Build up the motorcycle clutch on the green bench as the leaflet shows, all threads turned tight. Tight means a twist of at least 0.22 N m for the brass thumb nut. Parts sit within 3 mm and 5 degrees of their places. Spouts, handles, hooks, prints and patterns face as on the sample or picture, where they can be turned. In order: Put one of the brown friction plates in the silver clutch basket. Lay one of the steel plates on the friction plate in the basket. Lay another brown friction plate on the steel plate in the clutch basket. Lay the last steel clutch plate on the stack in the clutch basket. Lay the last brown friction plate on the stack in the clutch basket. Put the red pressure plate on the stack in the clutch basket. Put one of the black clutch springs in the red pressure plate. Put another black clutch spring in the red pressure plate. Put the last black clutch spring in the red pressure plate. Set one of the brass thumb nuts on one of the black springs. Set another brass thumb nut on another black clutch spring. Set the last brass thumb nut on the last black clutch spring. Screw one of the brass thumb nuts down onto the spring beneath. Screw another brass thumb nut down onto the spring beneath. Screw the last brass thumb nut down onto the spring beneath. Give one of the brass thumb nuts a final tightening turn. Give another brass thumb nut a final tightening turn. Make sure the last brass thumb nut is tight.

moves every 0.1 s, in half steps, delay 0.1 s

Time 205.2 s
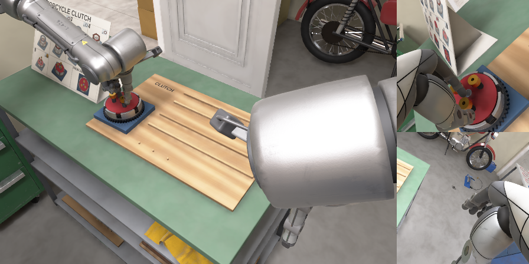C545 R537589304500600500576500565104t509490633i525612635m507613635r489613631e518550201 L442641426501600500574500433010t515468634i516431636m507453580r489457571e379565429

L492500504t501496500i500502499e494568506
Lt501496500e498526502
L498500498500500502500t500495498i500507498
L498500498t501487496i502514496m500500497r500500497
Lt502481493i504520493
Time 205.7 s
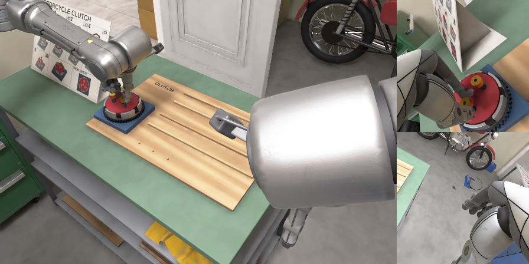C545 R537589304500600500576500565104t509490633i525612635m507613635r489613631e518550201 L442641427500600500577500436005t516465634i517435635m507453580r489457571e378574430

Lt502481494i504520493m500500496r500500497
L498500500500502500500t502481493i503519493m500500497r500500497
L498498500500532500500t502481493m500500497r500500497e490468500
L498500500500574498500t502480493m500500497r500500497e470444499
L496500500500598498500t502481494m500500497r500500497
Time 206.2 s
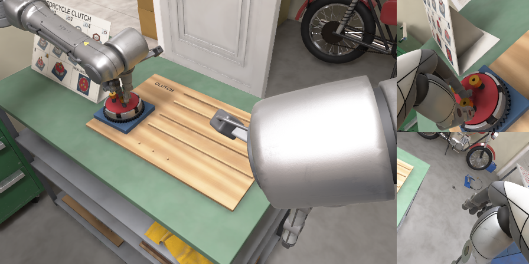C545 R537589304500600500576500566104t509490633i525612635m507613635r489613631e518551201 L442641427500600500558500418005t516465634i517436635m507453574r489456566e375567430

L496498500500606500500t502481494m500500497r500499497e422482505
L496500502500606500500t502481494m500500497r500499497
L496500502500606498500t502481494m500500497r500499497
L496500502498606498500t502480494m500500497r500499498
L496500502498606498500t502480494m500499497
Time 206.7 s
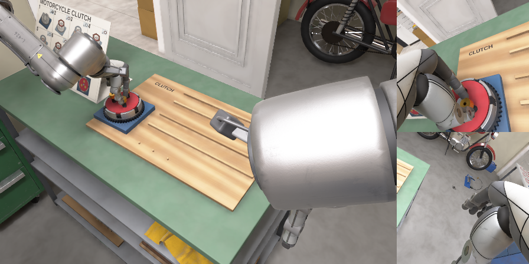C545 R537589304500600500576500565104t509490633i525612635m507613635r489613631e518550201 L442641426499600499464499407005t516466634i517437635m507453570r489455561e351565430

L494500502500606498500t503480494i503517494r500498499
L494500502500606496500t503480494
L496500504498600496500t502480493
L496500504498590498500e478468488
L496500504498580498500
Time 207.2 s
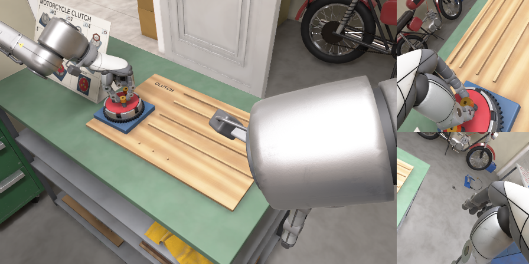C545 R536589304500600500576500565104t509490633i525612635m507613635r489613631e518550201 L442641426499600500403499474005t516465634i519436636m507452568r489453560e335559426

L498500506498572498500t503482494i502519492
L498500508500564498500
L498500508500562500500e530492507
L498500506500568500500e528530515
L498500504500578500500e532550519
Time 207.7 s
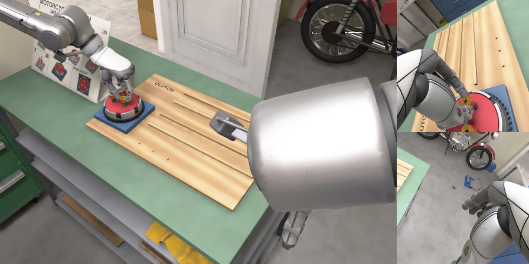C545 R537589304500600500576500565104t509490633i525612635m507613635r489613631e519550201 L442641426500600500407500536005t516464634i519435635m507452568r489453560e340556426

L500500504498576500500t502489497i501513496
L500498502498552500500t500498499i500504499
L500498502498516500500t500501500i500501500
L500500504500462502500t500501500i500500499
L498500506502424502500t500501500e464466485
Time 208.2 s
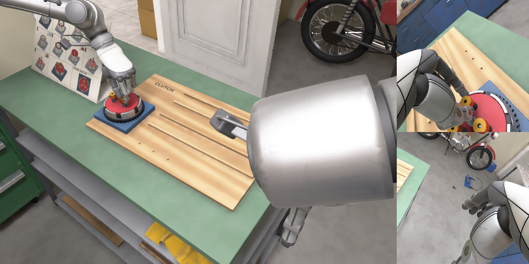C545 R537589304500600500576500566104t509490633i525612635m507613635r489613631e519551201 L442641427499600500419500559007t516465634i519433636m507452568r489453560e343561428

L498498504500420500500t500502500i500500499
L498498500500428498500t500504500i500498500
L498500498500434498500e478490492
L498498496500434498500t500502500
L498498494500428498500i499499500m500501505r500502504
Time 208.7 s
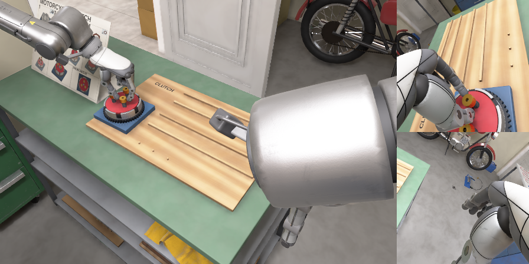C545 R537589304500600500576500565104t509490633i525612635m507613635r489613631e519551201 L442641427499600499400499496012t515469634i519430635m507452568r489453560e335556425

L498498496500422498500t500501500i498499500m500501506r500501505
L500498498502412498500m500500506r500501506
L502498500502402498500t500501501m500500507r500501506
L502498500500396500500i499500500m500500502r500501505e572524521
L500498498500392500500m500500502r500502504
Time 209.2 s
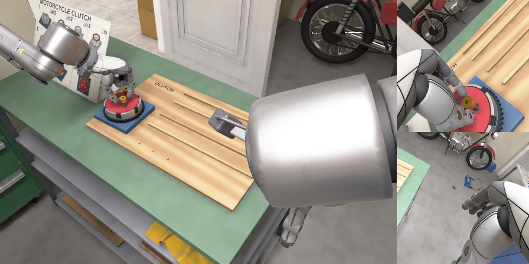C545 R536589304500600500576500565104t509490633i525612635m507613635r489613631e519550201 L442641427500600498437499423013t515470634i517429635m507453577r489456569e341565428

L500498498502392502500m499500502e606516520
L498500496502394504500m499501504
L498498498502394504500m500500502e614510506
L498500498500392504500m500500502
L498500498500392504500e602476492
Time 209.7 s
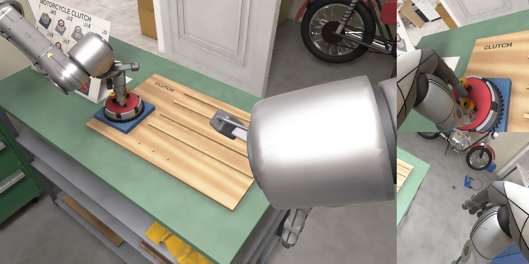C545 R537589304500600500576500565104t509490633i525612635m507613635r489613631e519551201 L442641427502600499531499405012t515470635i516429635m507453579r489457571e367568431

L498500496498396504500t501498500i500501500e598444482
L502496492500426504500t501494500i500504500e560490491
L502494494500464504500t500499500i500505500e514574506
L494500502498488502500i500505500e496584508
L492502504t500497499i500503499
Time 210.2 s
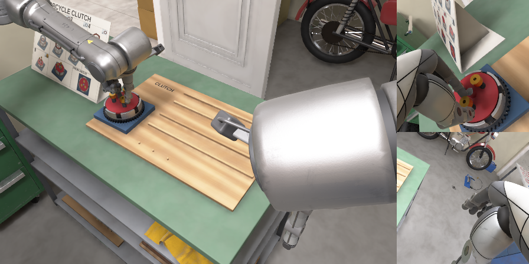C545 R537589304500600500576500565104t509490633i525612635m507613635r489613631e518550201 L442641427501600500577499436008t516468635i517433636m507453580r489457571e378573430

Lt501489497i501508497m500500498r500499499
Lt502481495i502513495m500500496r500500497
L498498498500502502500t502478493i503517494
L498498500500534500500t502479494i503517494m500500497r500500497e490466500
L498498500500578500500t502480493m500500497r500500497e470442499
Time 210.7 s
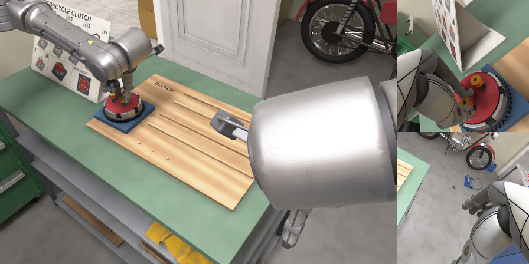C545 R537589304500600500576500565104t509490633i525612635m507613635r489613631e518550201 L442641427500600500570500428004t516465634i517435635m507453576r489457568e377571430

L496498500500600500500t502480493m500500497r500500497
L494498500500606498500t502480493m500500497r500500497e420482502
L494500502498608498500t502480493m500500497r500499497e400498502
L494498502500608498500t502480493m500500497r500499497
L494498502500606498500t502480493m500500497r500499497
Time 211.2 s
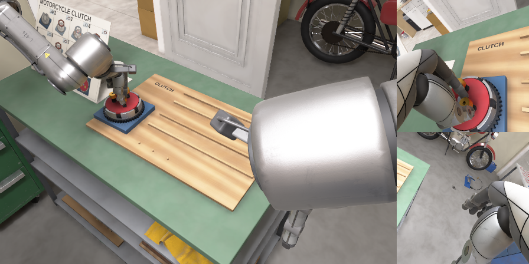C545 R537589304500600500576500565104t509490633i525612635m507613635r489613631e518550201 L442641426499600499481499402005t516465634i517436635m507453572r489456563e356566431

L496500504500606498500t502480493m500500497r500499498
L496498504500608498500t502480493m500499497
L496498504500606498500t502479493r500498499e426474479
L496500504498598496500t502480493
L496498504498588496500t502480493
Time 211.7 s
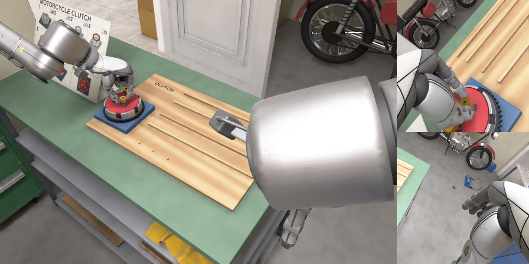C545 R537589304500600500576500565104t509490633i525612635m507613635r489613631e519551201 L442641426499600500408499460005t516465634i517436635m507452568r489454560e335561426

L496498506498580498500t502480493
L498500506500572498500t502481493
L498498506500564498500t502481494
L498498508500560500500t502481494i503518493
L500500506500566500500t501482494i502518493e528528515
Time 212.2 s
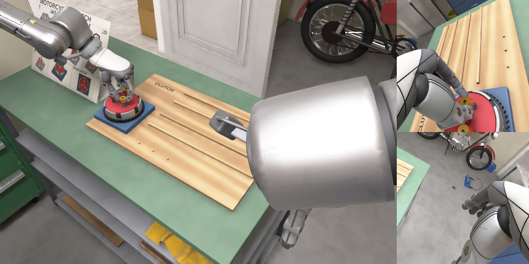C545 R537589304500600500576500565104t509490633i525612635m507613635r489613631e519551201 L441641426500600500403500524004t516463634i518434635m507452568r489453560e339553425

L500498504500578500500t501483494i502518493
L500498504498576498500t501488496i501512496
L502498502498554498500t500498499i501504499
L502496502498516500500t500501500i501500500
L500498504500462502500t500501500i501500500
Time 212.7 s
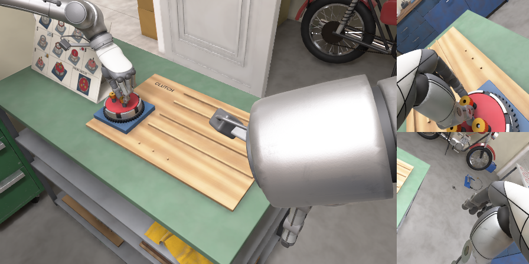C545 R537589304500600500576500566104t509490633i525612635m507613635r489613631e519550201 L441641426500600499426501567006t516464634i517433635m507452568r489453560e345561429

L500500506502424502500t500501500i501500500
L498498504502420500500t500501500i500499500e462464483
L498498500500430498500t500503500i500498500
L500498498500434498500
L500498496500434498500
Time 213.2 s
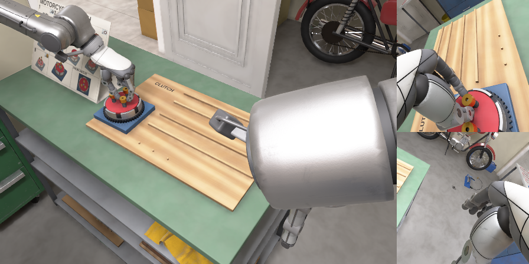C545 R537589304500600500576500565104t509490633i525612635m507613635r489613631e519551201 L442641427498600500400498508010t516467634i518430635m507452568r489453560e337556426

L498498494500428498500t499502500i499500500m500501505r500502505
L498498496500424498500t500502500i499500500m500502508e494532506
L500498498502412498500m500502508r500501506
L502496498502402498500m500500505r500501506e544526517
L502498498502394498500i499500500m500499504r500501505
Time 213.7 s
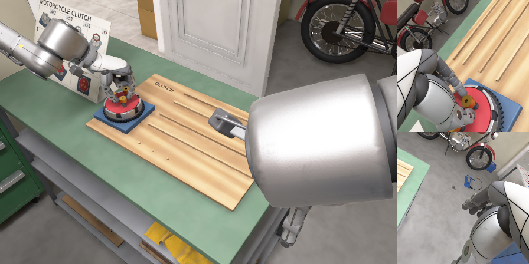C545 R536589304500600500576500565104t509490633i525612635m507613635r489613631e518550201 L441641427500600499423499436011t515469634i517429635m507454576r489455567e338563427

L500498498502392500500m500500502r500501504
L498498498500394502500m500500502e606516518
L498498498500394502500m500500502
L500498498502392504500i500499500e612510508
L498500498500392504500
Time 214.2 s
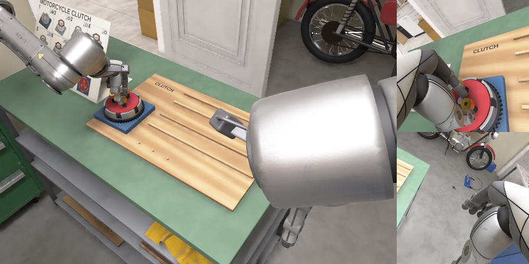C545 R537589304500600500576500565104t509490633i525612635m507613635r489613631e519551201 L442641427502600499512499401011t515470634i517431635m507454580r489456571e362568431

L500500496500394504500e602476492
L500500496498396504500i499500500e604440480
L502496494500426504500t500497500i500504500e566490489
L500494494500464504500t500496500i500505500e514578506
L492500500498488502500i501505500e490588510
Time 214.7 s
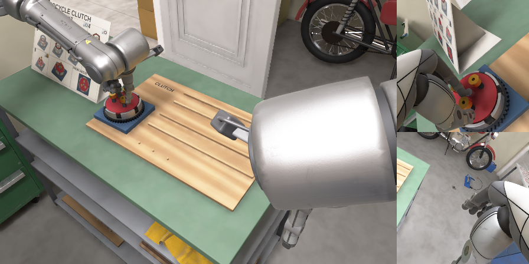C545 R537589304500600500576500565104t509490633i525612635m507613635r489613631e518550201 L442641426501600501576500434009t516468634i516431636m507453580r489456571e379569430

Lt500497501i500501500
Lt500501501i500501500
Lt501494498i501507498m500500499r500500499
Lt501487495i502515495m500500497r500500497
L498500500500502500500t502481493i504520492m500500496
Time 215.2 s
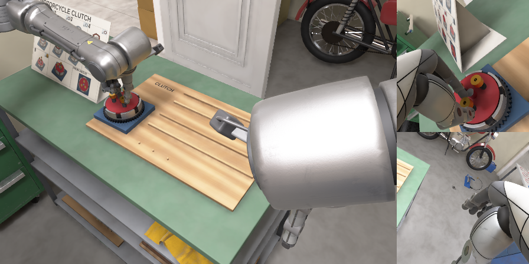C545 R537589304500600500576500565104t509490633i525612635m507613635r489613631e518551201 L442641426500600500576500435005t516466634i517435635m507453579r489456570e378574430

L498498500500534500500t501482494i503518493r500500497e490464500
L498498502500576500500t501482494m500500497r500500497e470440499
L498498502500600500500t501482494m500500497r500500497
L498498502500606500500t502481494m500500497r500500497
L496498502500606498500t502481494m500500497r500499497
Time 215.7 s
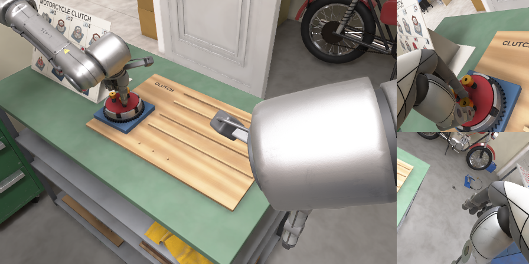C545 R537589304500600500576500565104t509490633i525612635m507613635r489613631e518551201 L442641427499600500520500402005t516466634i517436635m507453574r489456565e367566431

L496498502500606498500t502482494m500500497r500499497
L496498502500606498500t502481494m500500497r500499497
L496498502500606498500t502481494m500500497
L496498502498606498500t502481494m500500497r500499498
L496498504498606496500t502481494m500499498e424474479
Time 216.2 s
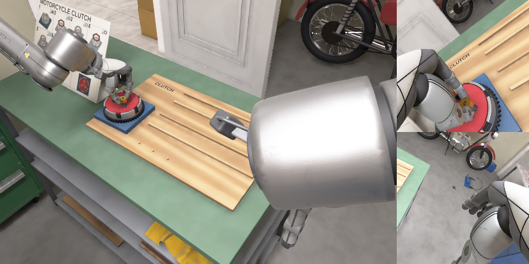C545 R537589304500600500576500565104t509490633i525612635m507613635r489613631e518551201 L442641426498600500430499429005t516466634i517436635m507453569r489455561e341564428

L496498504498600496500t502481494r499498499
L496498504500588498500t502481494m500499499
L496498504500580498500t501482494
L498498506498570498500t501483494
L498498508498562498500t501483494i503518493
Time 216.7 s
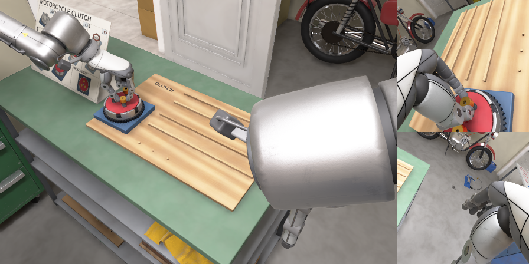C545 R537589304500600500576500565104t509490633i525612635m507613635r489613631e519550201 L442641426499600500400499502005t516465634i517435635m507452568r488453560e336555425

L498498508500560498500t501483494e530490505
L498498506500566500500t501483494e526528512
L500498504500578500500t501484495e532550519
L500498504498576500500t500490497i502513496
L500496502498554500500t500498499i500503499
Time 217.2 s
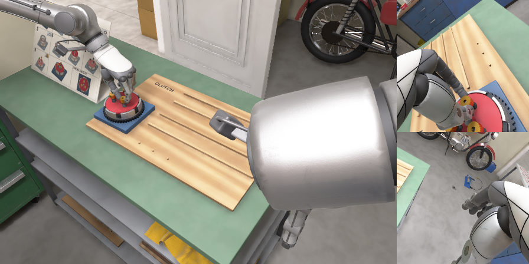C545 R537589304500600500576500566104t509490633i525612635m507613635r489613631e519551201 L442641426500600500421500561005t516464633i517434635m507452568r488453560e343561428

L500496502498516500500t500501500i500501500
L500498504500462500500t500501500i500500499
L498500506502424502500t500501500e464466485
L498498504500418500500t500501500i500500499
L498496500500428498500t500502500i500499500
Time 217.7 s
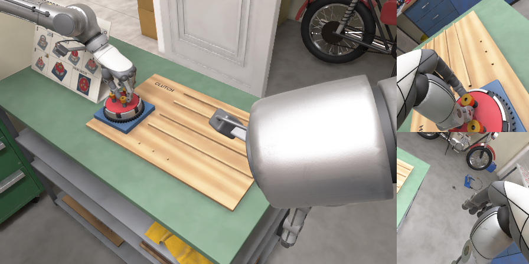C545 R536589304500600500576500565104t509490633i525612635m507613635r489613631e518551201 L442641427499600500405499532007t516465633i517432635m507452568r488453560e339557426

L498498498500436498500i500499500e478490492
L498498496500434498500
L500498496500428498500t500501500m500500502r500501502
L500498496500424498500t500502501i500499501m500501506r500502505
L500498498502412498500t500502501r500501505
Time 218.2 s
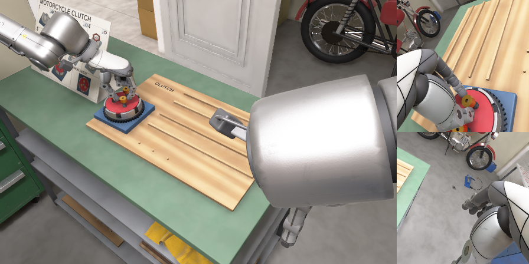C545 R536589304500600500576500565104t509490633i525612635m507613635r489613631e518551201 L441641427499600499405499468010t516467633i517430635m508452570r488454562e334560426

L500498500502400500500t500502501r501501506
L500498500502394500500m499502505r501501505e568524523
L500498498502394500500t500501500r501501505
L500498498502394500500i499500500m499501504r500501503e606516518
L500500496500392502500r500501502
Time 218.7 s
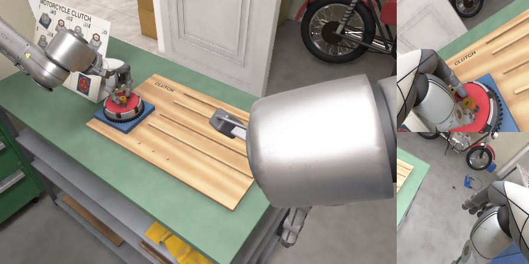C545 R537589304500600500576500565104t509490633i525612635m507613635r489613631e519551201 L442641427502600499472499404012t515470634i517430636m507455577r490456570e351567430

L500498498500392504500m500499502
L496500498500392504500i499497500e608508500
L496500498500392504500e602474492
L498498496498396504500t500499500i500502500m500499502e598444482
L502496494500428504500t501496500i501505500m500499501e564490489
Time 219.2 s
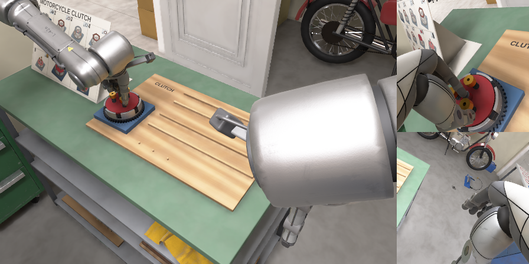C545 R537589304500600500576500565104t509490633i525612635m507613635r489613631e518550201 L441642427502600500565498424013t515470634i516429636m507454579r489457571e377563429

L502496496500464504500t500499500i501506500e518566504
L494500500498486504500t500501500i501506500e498578508
Lt500498500i500504499
L496500498t501492498i501507497m500500498r500500499
Lt502484496i502512495m500500496r500500497
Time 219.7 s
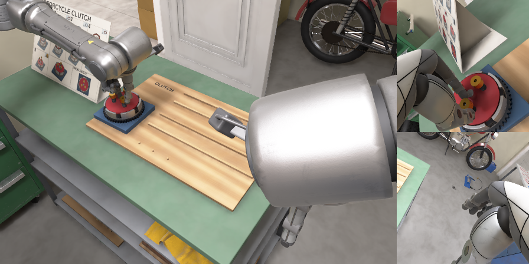C545 R536589304500600500576500565104t509490633i525612635m507613635r489613631e518550201 L442641427500600500577500436007t516468634i517435635m507453580r489457571e378573430

Lt501486496
Lt501487496i502513496m500500497r500500497
L498498500500516498500t501487496m500500497r500500497e496488500
L498498500500556498500t501487496i502514495m500500497r500500497e478450500
L496498500500592500500t501487496m500500497r500500497e454448501
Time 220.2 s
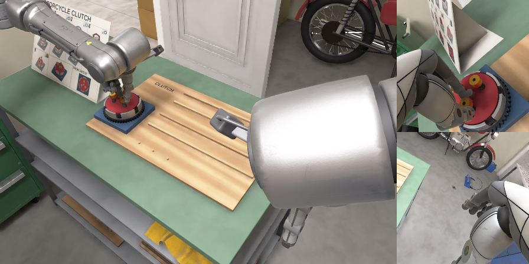C545 R537589304500600500576500565104t509490633i525612635m507613635r489613631e518550201 L442641427500600500564500423005t516466634i517436635m507453574r489456566e376568430

L496498500500604500500t501484495i502515494m500500497r500499497
L496500500498606498500t501482494i502516494m500500497r500499497
L496500500498606498500t501481494m500500497r500499497
L494498500500606498500t501481494i503516494m500500497
L494498502500606498500t501481494m500499497r500499498
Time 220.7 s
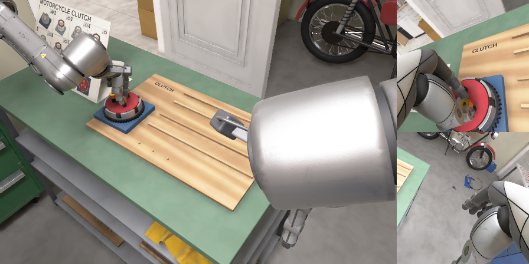C545 R537589304500600500576500565104t509490633i525612635m507613635r489613631e518550201 L442641426499600499472499404005t516466634i517437635m507452570r489455562e354565430

L494500502500608498500t501481494
L494498504500608496500t501481494r499498499
L494498504500602496500t501482494e438474479
L494500506498592498500t501482494
L494500506498584498500t501482494
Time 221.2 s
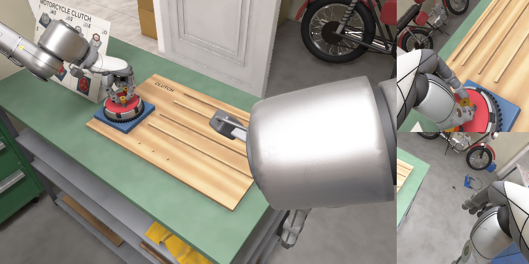C545 R537589304500600500576500565104t509490633i525612635m507613635r489613631e518551201 L442641426499600500405499468005t516465634i518436635m507452568r488453560e335560426

L496498508498574498500t501482494
L496498508500566498500t501483495
L498500508500560498500t501483495
L498500508500562500500t501483494e530508511
L498498506500572502500t501484494e528546519
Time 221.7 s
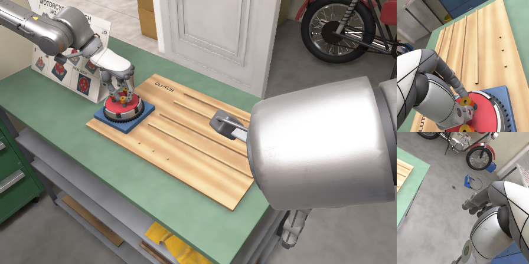C545 R537589304500600500576500565104t509490633i525612635m507613635r489613631e519551201 L442641426500600500404500530005t516464634i518435635m507452568r488453560e339554426

L498498504500580500500t501486495i502516494
L500498504498566498500t500494499i501508498
L500498504498538500500t500501501i500501500
L500498504500490502500t500501500i500501500
L500500506500438502500t500502500i500500499
